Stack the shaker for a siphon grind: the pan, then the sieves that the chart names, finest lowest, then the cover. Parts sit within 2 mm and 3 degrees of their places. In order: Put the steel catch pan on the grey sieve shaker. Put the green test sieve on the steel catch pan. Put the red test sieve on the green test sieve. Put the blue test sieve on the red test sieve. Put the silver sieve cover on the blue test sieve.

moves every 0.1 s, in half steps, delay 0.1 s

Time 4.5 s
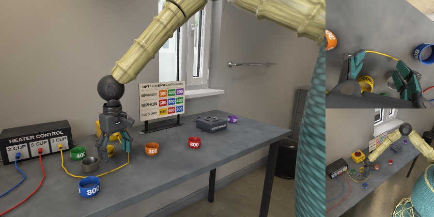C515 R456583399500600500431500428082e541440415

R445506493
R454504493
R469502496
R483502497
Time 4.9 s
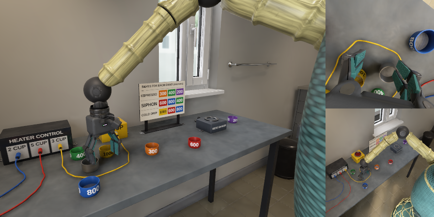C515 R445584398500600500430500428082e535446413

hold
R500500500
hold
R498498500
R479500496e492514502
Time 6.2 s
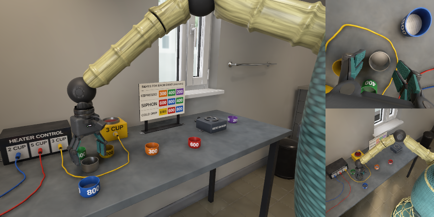C515 R434584396500600500430500428082e529454410

R504530497
R502534498
R500526498
R500516500
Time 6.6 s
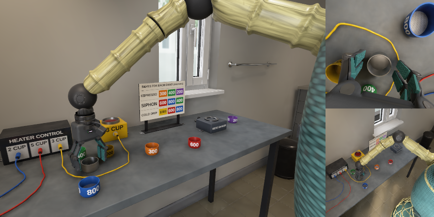C515 R434590396500600500430500428082e528456410

R502510500
hold
R500502500
R500500500500500500460
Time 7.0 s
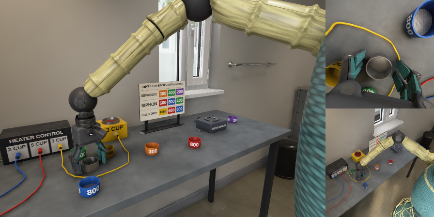C515 R434592396500600500430500428082e527458409

R500500500500500500460
R500500500500500500460
R500500500500500500460
R502496500500500500490
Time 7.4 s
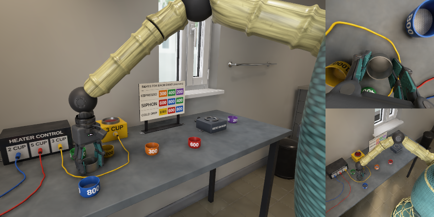C515 R434592396500600500430500428056e527458409

R507474503500500500490e514484509
R514448509500500500490e528466515
R534430528
R556426544
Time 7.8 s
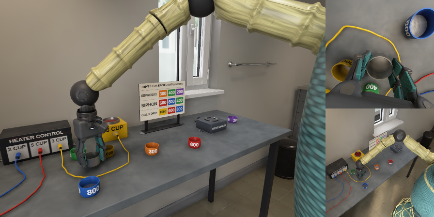C515 R436585398500600500431500428056e530454411

R570434555
R578448562e575446548
R583460565e578454551
R587468568e579458547
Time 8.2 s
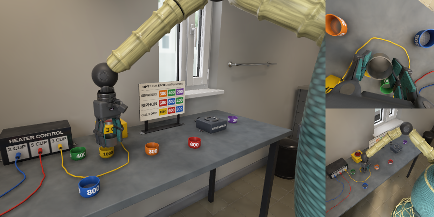C515 R452572410499600500431500428056e544440418

R590474569e578464543
R588478570e580468543
R588482570e580474541
R590486571e582476540
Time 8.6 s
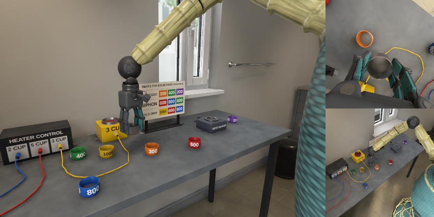C515 R470567424499600500431500428056e561432428

R590488569e581482539
R588490570e581484537
R588494570e581488535
R590494571e582490532
